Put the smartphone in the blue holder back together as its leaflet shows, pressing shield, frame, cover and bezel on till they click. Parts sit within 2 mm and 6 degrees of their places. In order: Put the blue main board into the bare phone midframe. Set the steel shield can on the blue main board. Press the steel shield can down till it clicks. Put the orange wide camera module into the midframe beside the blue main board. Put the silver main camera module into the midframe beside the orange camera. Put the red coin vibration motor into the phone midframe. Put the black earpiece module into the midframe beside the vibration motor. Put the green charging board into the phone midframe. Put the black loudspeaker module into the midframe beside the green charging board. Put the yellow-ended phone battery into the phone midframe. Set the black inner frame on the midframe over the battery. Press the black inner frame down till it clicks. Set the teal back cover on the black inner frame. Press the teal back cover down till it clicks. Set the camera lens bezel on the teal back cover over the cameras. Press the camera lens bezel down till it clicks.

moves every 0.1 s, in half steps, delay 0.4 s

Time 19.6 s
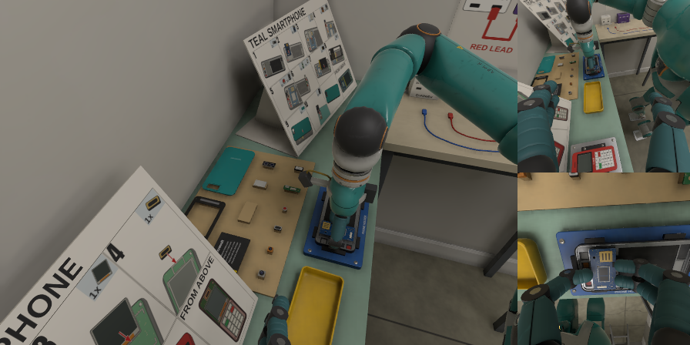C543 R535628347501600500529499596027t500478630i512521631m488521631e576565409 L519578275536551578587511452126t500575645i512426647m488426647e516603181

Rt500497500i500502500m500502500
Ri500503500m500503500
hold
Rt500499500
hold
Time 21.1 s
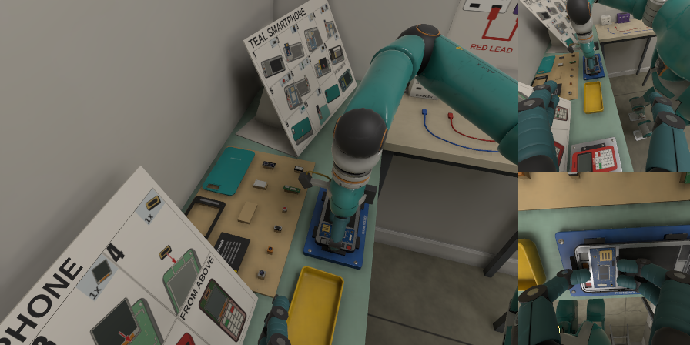C543 R535628347501600500530499596033t500474630i512524631m488524631e576565409 L519578275537551578587511452126t500575645i512426647m488426647e516603181

R449488548500554500500
R447492550500554500500t500499500
R447496550502554502500e496492496
R447498550502556502500
R447500550500556500500
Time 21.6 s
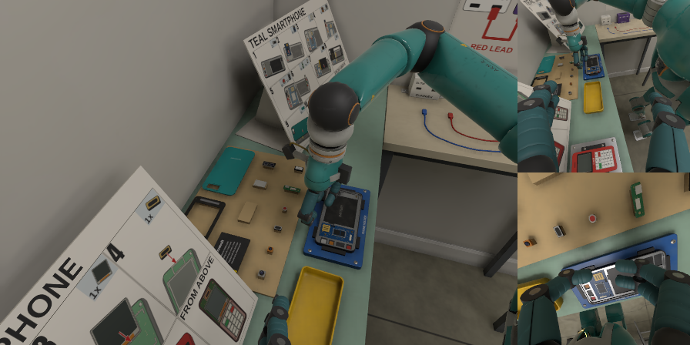C543 R524622356501600500559499581029t500477629i512522630m488522630e577564410 L519578275536551578587511452126t500575645i512426647m488426647e516603181

R447504552500556500500
R447506550500554500500
R450510545500554500500
R458514539502556502500
R467518532502554502500
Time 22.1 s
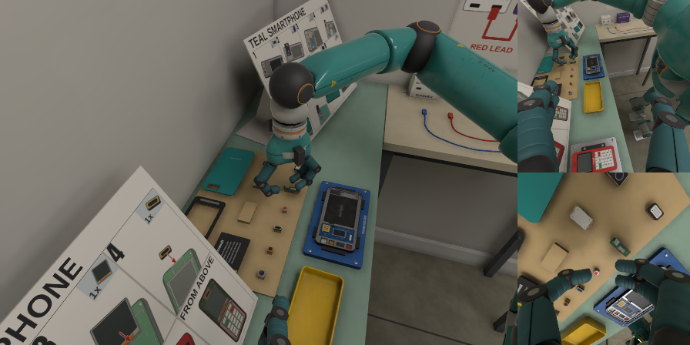C543 R510622370501600500592499540029t500476629i512522630m488522630e575564409 L519578275536551578587511452126t500575645i512426647m488426647e517603181

R478518520500542502500
R489516511500530500500
R496508504502516500500
hold
hold
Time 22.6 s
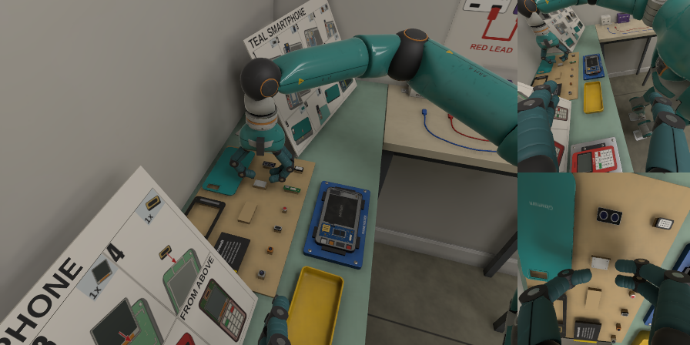C543 R498625381501600500600499490029t500476629i512522630m488522630e569566406 L519578275536551578587511452126t500575645i512426647m488426647e517603181

R500500500500500500500
hold
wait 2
R502504502
R502508504
R502514504
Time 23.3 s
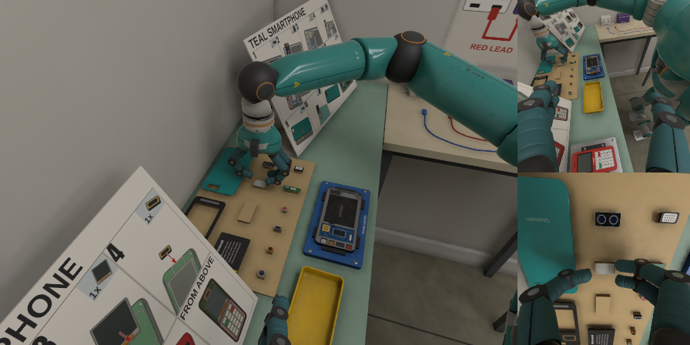C543 R497627382501600501598499480029t500476629i512522630m488522630e569567405 L519578275536551578587511452126t500575645i512426647m488426647e517603181

R500516502
R500512500500502500500
R500504500
hold
Rt500504500i500496500m500496500
Rt500505500i500495500m500495500
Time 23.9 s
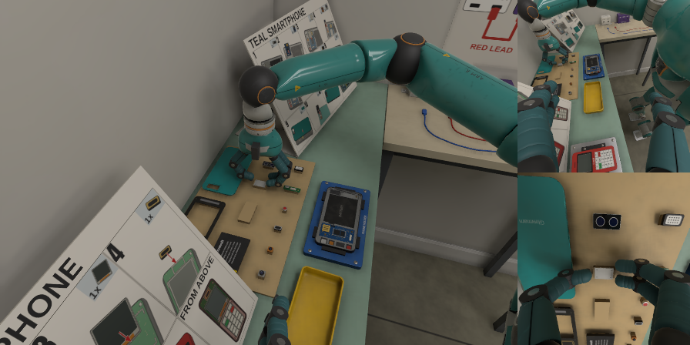C543 R498629382501600501598499480029t500476629i512522630m488522630e569568406 L519578275537551578587511452126t500575645i512426647m488426647e517603181

Ri500495500m500495500
Rt500503500i500495500m500495500
Rt500500501i500495500m500498500
Rt500500499i500500499m500499499
hold
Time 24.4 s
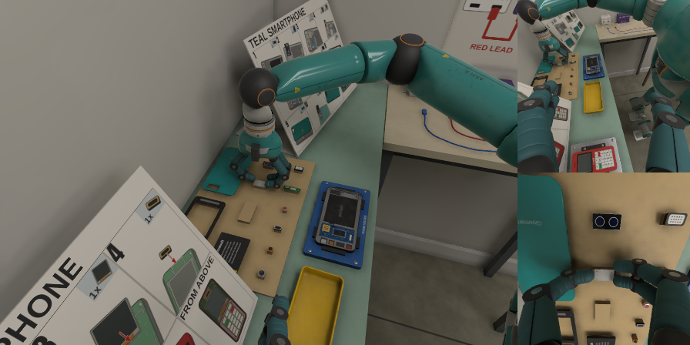C543 R498630382501600501598499479022t500480629i512519630m488519630e569569406 L519578275537551578587511452126t500575645i512426647m488426647e517603181

Rt500502499i500499500m500497499
Ri500499500
hold
Ri500499500
hold
